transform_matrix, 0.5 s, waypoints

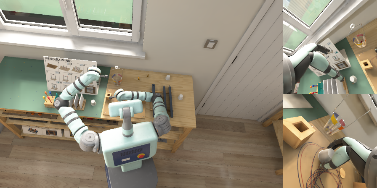R 530 -51 38, 1 -1 -100, 94 -34 1, 50, tips 13 8 104, 20 70 105, 5 70 105. L 549 115 313, 0 0 -100, -100 0 0, 81, tips 13 10 103, 18 -89 104, 3 -90 105. Base. Camera -348 122 1486, 50 -20 -84, -27 -96 7
right matrix: 0.342 0.940 0.010 0.530 0.940 -0.341 -0.009 -0.051 -0.005 0.013 -1.000 0.038; gripper: 0.050; thumb: 0.013 0.008 0.104; index: 0.020 0.070 0.105; middle: 0.005 0.070 0.105
left matrix: 0.000 -1.000 -0.002 0.549 -1.000 0.000 0.000 0.115 0.000 0.002 -1.000 0.313; gripper: 0.081; thumb: 0.013 0.010 0.103; index: 0.018 -0.089 0.104; middle: 0.003 -0.090 0.105
base: 0.000 0.000 0.000

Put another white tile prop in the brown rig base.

right matrix: 0.341 0.940 0.010 0.523 0.940 -0.341 -0.009 -0.079 -0.005 0.013 -1.000 0.098; gripper: 0.051; thumb: 0.013 0.007 0.104; index: 0.020 0.071 0.105; middle: 0.005 0.071 0.105
left matrix: 0.000 -1.000 -0.002 0.549 -1.000 0.000 0.002 0.116 -0.002 0.002 -1.000 0.313
